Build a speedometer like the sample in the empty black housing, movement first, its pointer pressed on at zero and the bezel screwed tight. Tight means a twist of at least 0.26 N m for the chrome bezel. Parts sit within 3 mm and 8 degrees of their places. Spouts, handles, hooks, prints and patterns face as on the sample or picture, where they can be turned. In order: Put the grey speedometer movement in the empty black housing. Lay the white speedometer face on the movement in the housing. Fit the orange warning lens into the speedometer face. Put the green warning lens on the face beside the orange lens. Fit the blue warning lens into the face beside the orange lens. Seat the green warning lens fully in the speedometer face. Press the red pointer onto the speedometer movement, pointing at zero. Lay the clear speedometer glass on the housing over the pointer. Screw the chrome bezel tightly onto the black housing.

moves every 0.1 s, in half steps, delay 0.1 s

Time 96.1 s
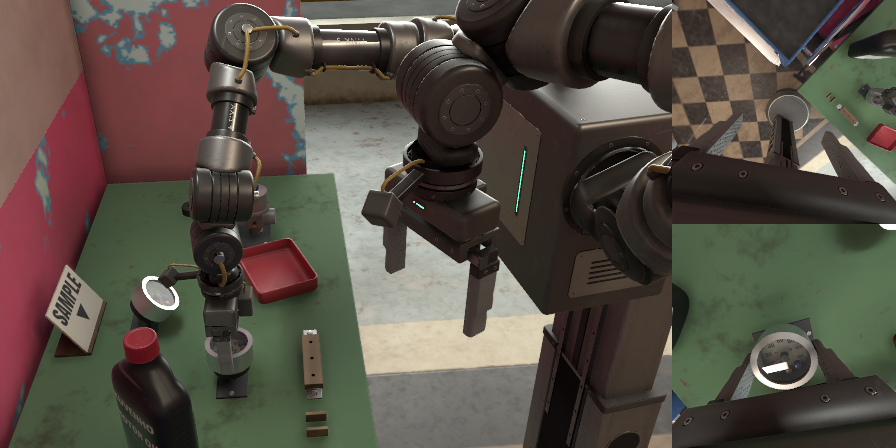C532 R454699473500600500501500600075e463587518 L522610396500600501444500583110e569535352

R500500500500604500500
R500500500500616500500
R500500500500618500500
R500500500500618500500
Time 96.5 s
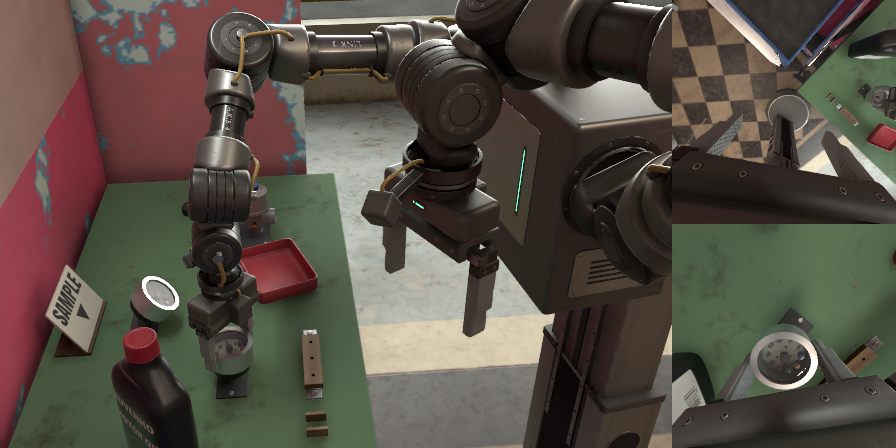C532 R454699473500600500565500576075e461592522 L522610396500600501444500583110e569535352

R500500500500618500500
R500500500500618500500
R500500500500618500500e497522510
R500500500500618500500
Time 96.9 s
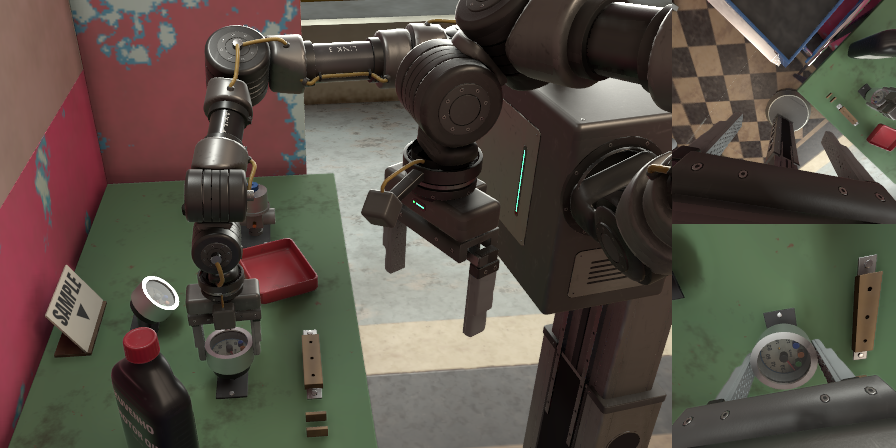C532 R455699473500600500600500503075e460598525 L522610396500600501444500583110e569535351

R500500500500618500500
R498500501500618500500
R498500501500618500500
R498500501500618500500
